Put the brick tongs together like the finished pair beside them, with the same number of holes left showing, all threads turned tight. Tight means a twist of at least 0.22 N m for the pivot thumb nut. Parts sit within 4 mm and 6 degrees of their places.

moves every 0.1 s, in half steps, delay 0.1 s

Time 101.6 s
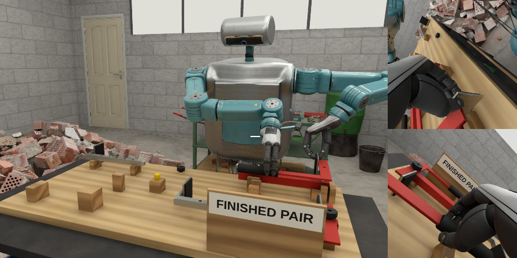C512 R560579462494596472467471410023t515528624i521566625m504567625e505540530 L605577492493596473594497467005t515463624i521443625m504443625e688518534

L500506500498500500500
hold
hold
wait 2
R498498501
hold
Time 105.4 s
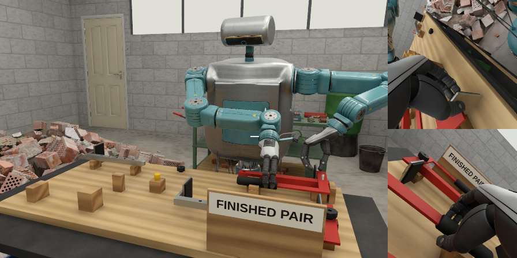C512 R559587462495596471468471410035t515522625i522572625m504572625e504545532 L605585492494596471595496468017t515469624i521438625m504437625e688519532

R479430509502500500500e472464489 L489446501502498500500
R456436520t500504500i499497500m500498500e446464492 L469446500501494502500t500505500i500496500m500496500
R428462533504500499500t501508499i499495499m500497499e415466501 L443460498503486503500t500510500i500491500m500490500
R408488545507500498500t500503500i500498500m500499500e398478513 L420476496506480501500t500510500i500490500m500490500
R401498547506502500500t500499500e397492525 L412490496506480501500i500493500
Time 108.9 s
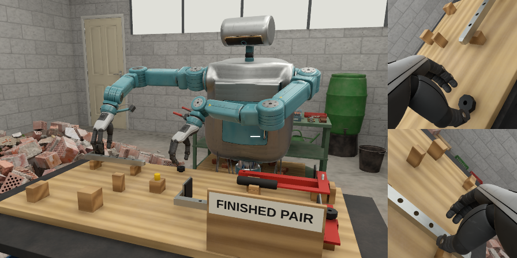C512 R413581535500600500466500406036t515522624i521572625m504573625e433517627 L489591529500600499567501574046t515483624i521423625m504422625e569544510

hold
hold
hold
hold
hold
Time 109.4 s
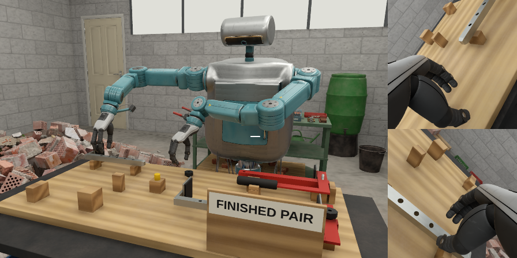C512 R414581535500600500466500406036t515522624i521572625m504573625e433517627 L489591529500600499567501574046t515483624i521423625m504422625e569544511

L510500486
L520500470500498500500
L528500456
L532500448500498500500
L528500456
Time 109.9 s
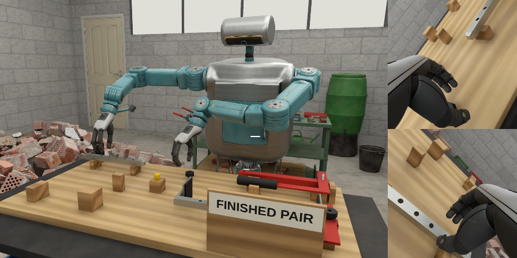C512 R414581534500600500466500406036t515522624i521572625m504573625e433517627 L492591524500600499566501575046t515483624i521423625m504422625e574544507

L518500470500498500500
L508500485
L503500495
hold
hold
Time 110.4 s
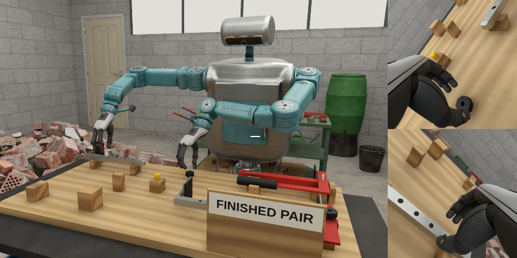C512 R414581535500600500466500406036t515522624i521572625m504573625e433517627 L497591517500600499565501576046t515483624i521423625m504422625e579544503

L502512499502502499500
L503524495
L503530495
L503530497500502500500t500497500i500503500m500503500
L502526499t500495500i500505500m500505500
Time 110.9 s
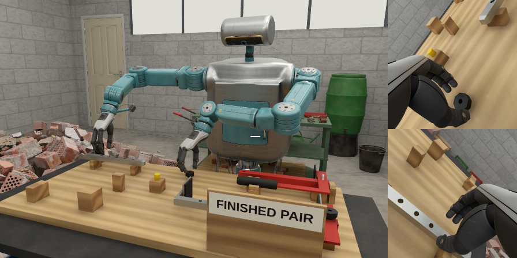C512 R414581534500600500466500406036t515522624i521572625m504573625e433517627 L497595516500600501566499575046t515483624i521423625m504422625e581546503

L500520500t500495500m500505500
L500512500t500496500i500505500m500505500
Lt500497500i500505500m500505500
Lt500497500
Lt500497500i500505500m500505500
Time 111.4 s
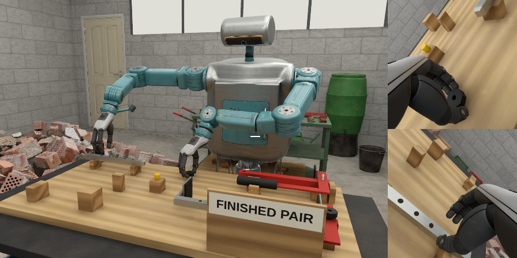C512 R414581535500600500466500406036t515522624i521572625m504573625e433517627 L498599516500600500567499575034t516478624i521429625m504429625e581548503

Lt500497500
Lt500501500i500501500m500501500
Lt500492499i500504499m500502499
Lt501483496i500510497m500505498
Lt502476493i499514495m500507497
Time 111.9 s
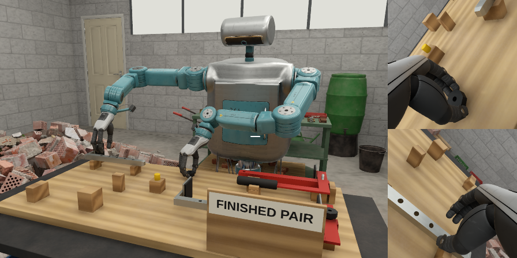C512 R414581535500600500466500406036t515522624i521572625m504573625e433517627 L498599516500600500567499575028t516476624i521433625m504433625e581548503

hold
Lt501478493i499515495m500509497
Lt500485496i500510497m500507498
hold
hold
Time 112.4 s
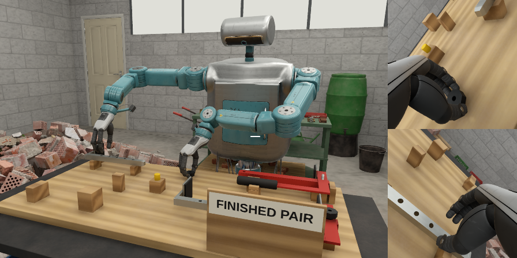C512 R414581535500600500466500406036t515522624i521572625m504573625e433517627 L498599516500600500567499575025t516474624i522434625m503433625e581548503

L500480500i499510498
L502458499500498500500
L516440494500492500500
L533436486500482500500
L549452477500472500500e520480478
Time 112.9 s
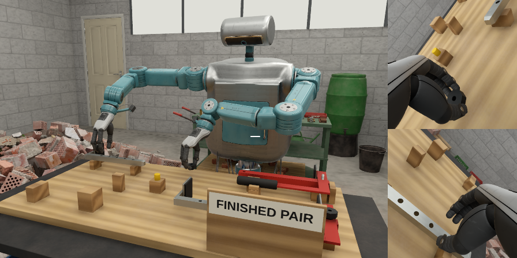C512 R413581535500600500466500406036t515522624i521572625m504573625e433517627 L500590515500600500563500577025t516474624i521434625m503433625e582545502

L561474472500466500500e527474474
L568486468500464500500t500483496i499511497m501507498e533482477
L571486466500462498500t500483495i499512496e536490482
L570488468500462498500i499511497e532482481
L570488468499462498500t500484496e531466477
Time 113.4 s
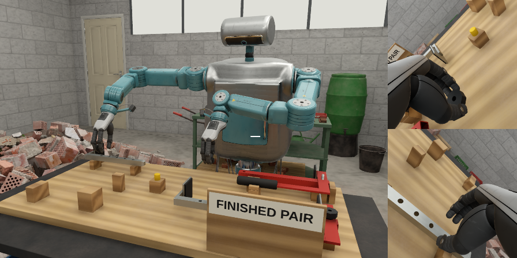C512 R414581535500600500466500406036t515522624i521572625m504573625e433516627 L517583507500600501535500594025t516474624i521435625m504433625e590541496

L570488468499462498500e533456475
L572486469500460500500e537452476
L574488469500460500500t500485496i499510497e540452479
L574488467500462498500i499509497m501506498e542452482
L576488468500462498500t500486496e543450484
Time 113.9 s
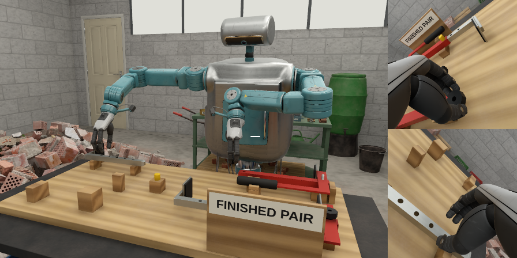C512 R414581535500600500466500406036t515522624i521572625m504573625e433517627 L537580498499600500500500600026t515474624i521435625m504433625e600530490

L578488468500462498500e547448487
L578488468500462498500e546440491
L580488469500462500500t501483495i500510497e549432496
L582490469500462500500t501482495i500511497m500507497e551430501
L582490469500462498500t501481495e555430504
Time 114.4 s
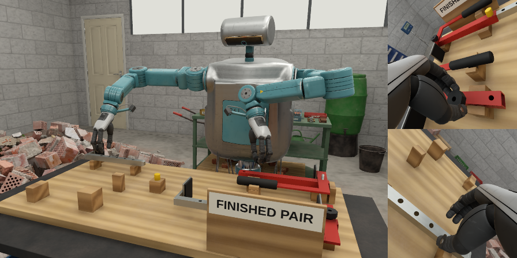C512 R413581534500600500466500406036t515522624i521572625m504573625e433517627 L558577490499600500465500594026t515474624i521435625m504433625e613515487

L585490468500462498500e553436510
L587488468500462498500e559460511
L588488469500462500500e569486512
L588490469500462500500t501485496i499509497m501506498e575498513
L588490469500462498500t500488497i499507498e572498516
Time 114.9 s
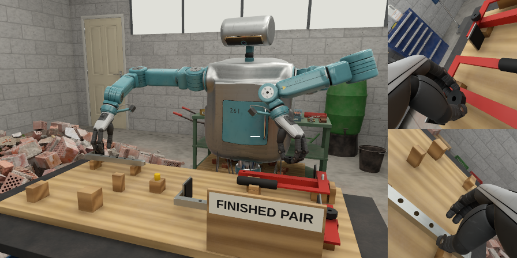C512 R414581535500600500466500406036t515522624i521572625m504573625e433517627 L581574481499600500434500575025t515474624i522435625m504433625e630502489

L587490468500462498500e567502519
L580496471500464498500t500487497i499508498e561504520
L570504477500470500500
L545518485498482500500
L518530492499492498500
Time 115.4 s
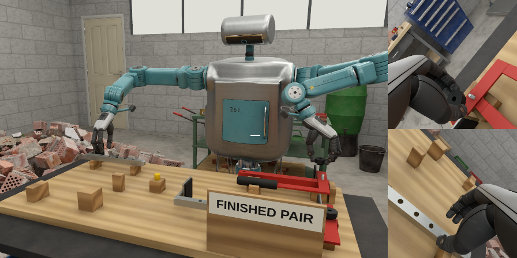C512 R414581535500600500466500406036t515522624i521572625m504573625e433516627 L602573474499600500414499551026t515475624i521434625m504433625e648503494

L503522497
L500508500500500500500
hold
hold
hold
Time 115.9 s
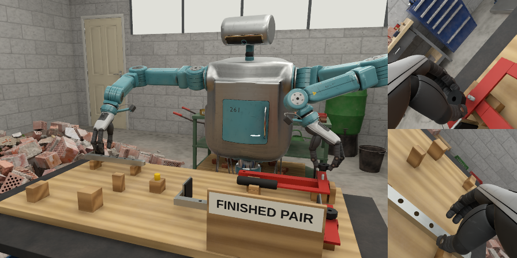C512 R414581534500600500466500406036t515522624i521572625m504573625e433516627 L604577473500600500413500550026t515475624i521434625m504433625e649505494

hold
L498498500
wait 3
L498500500
L497502495
L496504491
L496504491
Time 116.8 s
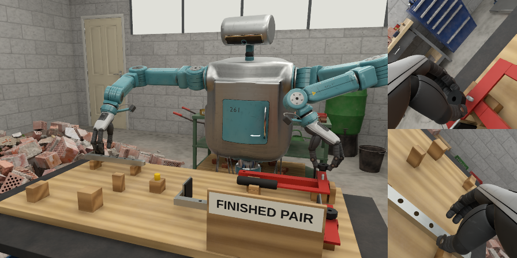C512 R414581535500600500466500406036t515522624i521572625m504573625e433516627 L603577473500600500413500550026t515475624i521434625m504433625e648505494

L496504491
L496502491500498500500
L498504491
L498506491
L498506493
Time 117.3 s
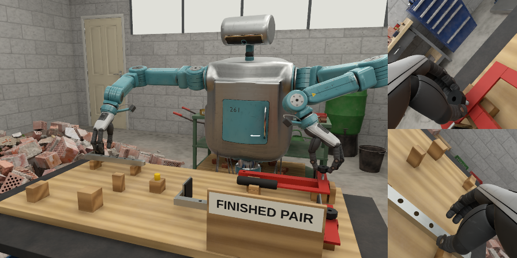C512 R414581535500600500466500406036t515522624i521572625m504573625e433516627 L602578470500600500413500549026t515475624i521434625m504433625e647506493

L499508498
L500510500
L500510500
L500510500
L500510500
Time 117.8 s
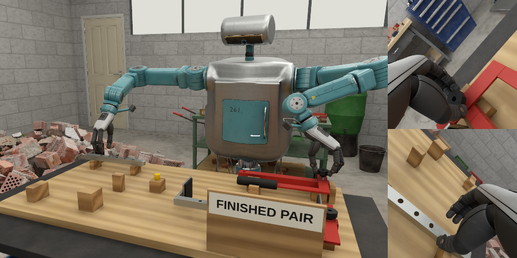C512 R414581535500600500466500406036t515522624i521572625m504573625e433516627 L602581469500600500413500549026t515475624i521434625m504433625e646507493

L500508500
hold
hold
hold
L500500502500506502500t501488497i500507498m500505498
L499500504500514502500t501490498m500504499
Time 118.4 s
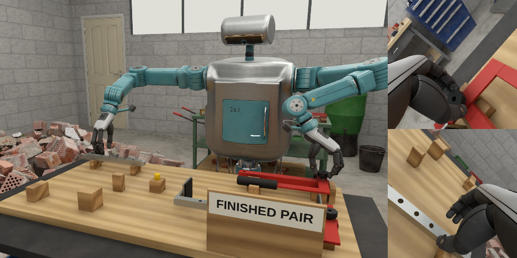C512 R414581535500600500466500406036t515522624i521572625m504573625e433516627 L602582469500600500413500549026t515475624i521434625m504433625e646508492

L499502504502530500500
L500502502500548500500i500506498e528490513
L500500502500576500500i499507498
R500500500 L500502502502600500500t499489497i499508498m500505498
L500502502500610502500e603528566
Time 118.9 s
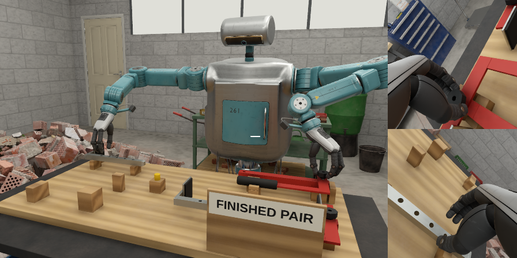C512 R413581535500600500466500406036t515522624i521572625m504573625e433517627 L602582470500600500437500578026t517474624i521434625m504433625e653507496

L501502502500612502500e607544581
L502500500500608500500
L502500500500604500500t498489498
L502502499500594502500
L504502499500584502500
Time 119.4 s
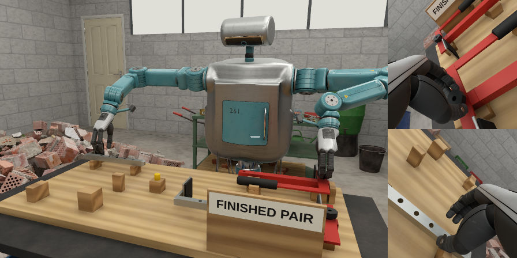C512 R413581535500600500466500406036t515522624i521572625m504573625e433517627 L601582470500600501532499595026t517474624i521434625m504434625e677514515

L502502499500576502500
L503502497500572502500
L503500495500570500500
L503500495500570500500
L503502495500574500500e481510477
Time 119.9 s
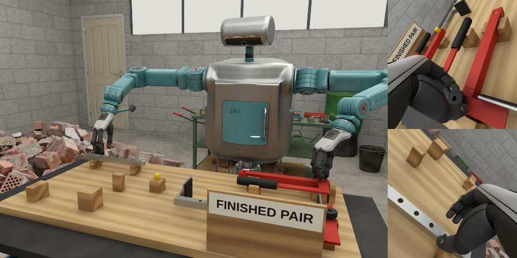C512 R413581535500600500466500406036t515522624i521572625m504573625e433517627 L602582471500600500586500550026t517474624i521434625m504434625e681515520

L501502494500580500500t496489497i500507498m501504499
L501500496501588502500
L499500496501598502500
L499500496500608502500
L497500495500612500500
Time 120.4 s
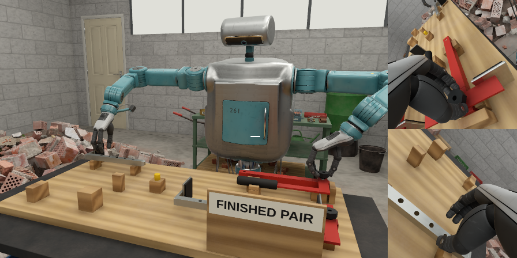C512 R414581535500600500466500406036t515522624i521572625m504573625e433517627 L602582471500600500597500475026t518474624i521434625m505433625e673517510

L497500495500614500500
L497500495500614500500
L495500497500608500500t496493498i500506499m500503499e417494452
L495500497500578498500t499498500i500502500m500501500
L495500497500544498500t500501500i500499500m500499500
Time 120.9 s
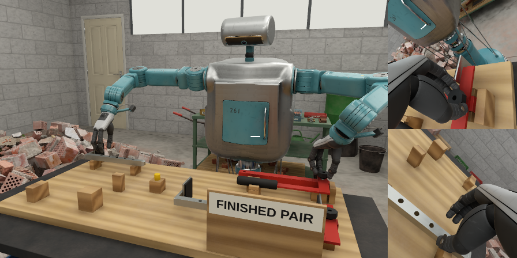C512 R414581535500600500466500406036t515522624i521572625m504573625e433517627 L603582470499600500528500404026t518474624i522433625m505433625e653518495

L494500499500514500500t500502500m500499500
L496500499502492500500t500502500i500499500m500498500
L498500500502472499500t500503500i500499500m500498500
L498500500500452498500t499504500i499495500m500495500e528496513
L498500500500424500500t498504500i499495499
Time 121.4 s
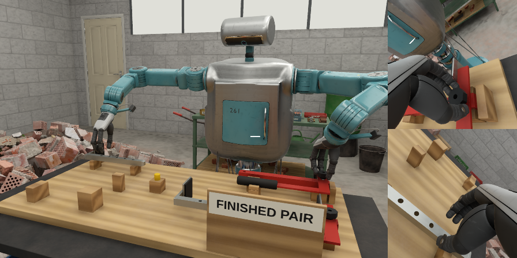C512 R414581535500600500466500406036t515522624i521572625m504573625e433517627 L602582470499600500519500402031t518476624i522430626m505431626e650518493

L500500500500400500500
L501500502502388500500i500499500e583494556
L501500502502386500500t499501500
L500498500502386500500
L500500500500388500500
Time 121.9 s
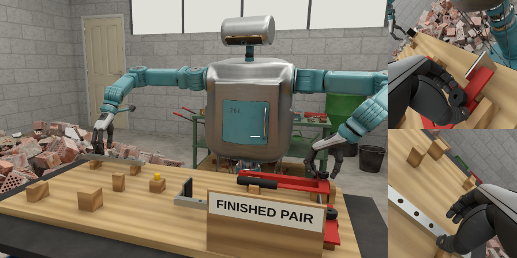C512 R414581535500600500466500406036t515522624i521572625m504573625e433516627 L602582470500600500588500452039t516480624i521426625m505426626e668517505

L500500500500402502500
L500498502500416502500
L500498502500422500500
L498500501500424500500
L498502500501424502500
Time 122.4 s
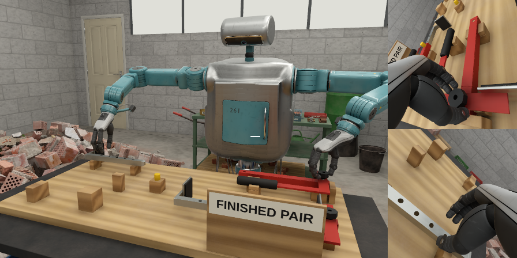C512 R414581535500600500466500406036t515522624i521572625m504573625e433516627 L602582470501600500593499537039t516480624i521426625m505426626e680518519

L500500500501422502500
L500500498500416500500
L500498498500412500500
L499498498500404500500e461494449
L499500498500394500500
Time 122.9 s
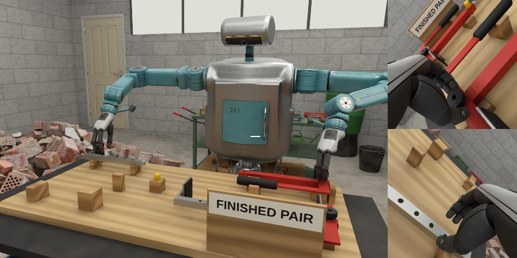C512 R414581535500600500466500406036t515522624i521572625m504573625e433516627 L602582470500600501543499590039t516480624i521426625m505426626e680518518

L499498496498388500500
L500500498500386498500e408498417
L500502500500386498500
L500500500500386498500i500501500m499501500e406508441
L500500502502408499500t499495500i500505500m499506500e428496459
